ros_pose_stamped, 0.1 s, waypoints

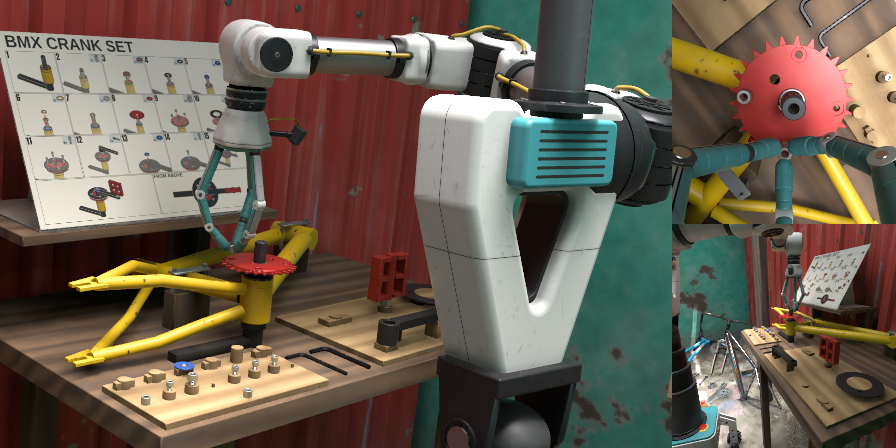R 574 -5 156, 0 0 -100, -55 83 0, 8, tips 0 -10 199, 9 5 199, -10 6 199. Base. Camera -675 800 531, 76 -61 -22, -60 -79 11
pose: {position: {x: 0.5739, y: -0.0047, z: 0.1559}, orientation: {x: -0.288, y: 0.958, z: -0.001, w: 0.000}}
gripper: {position: 0.0082}
thumb: {thumb_x: 0.0000, thumb_y: -0.0096, thumb_z: 0.1993}
index: {index_x: 0.0092, index_y: 0.0054, index_z: 0.1993}
middle: {middle_x: -0.0097, middle_y: 0.0056, middle_z: 0.1991}
base: {forward: 0.0000, left: 0.0000, turn_left: 0.000}

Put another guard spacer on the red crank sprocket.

pose: {position: {x: 0.5741, y: -0.0050, z: 0.1482}, orientation: {x: -0.293, y: 0.956, z: -0.001, w: 0.002}}
gripper: {position: 0.0000}
thumb: {thumb_x: 0.0000, thumb_y: -0.0061, thumb_z: 0.1981}
index: {index_x: 0.0039, index_y: 0.0025, index_z: 0.1972}
middle: {middle_x: -0.0041, middle_y: 0.0029, middle_z: 0.1970}
base: {forward: 0.0000, left: -0.0002, turn_left: 0.000}
